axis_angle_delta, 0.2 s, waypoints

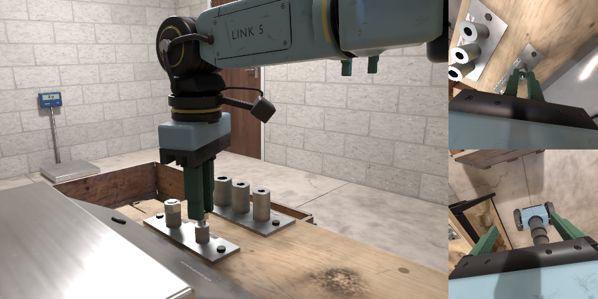R 416 68 216, 0 0 -100, 0 -100 0, 110. L 345 610 57, 1 0 -100, -41 91 0, 18. Camera -22 892 251, 72 -65 -24, -67 -74 -3

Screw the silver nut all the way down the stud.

right position: 0.0 0.0 0.0
left position: 0.1 -0.1 0.0; rotation: 0.00 0.00 1.00 17.0; gripper: 2.8
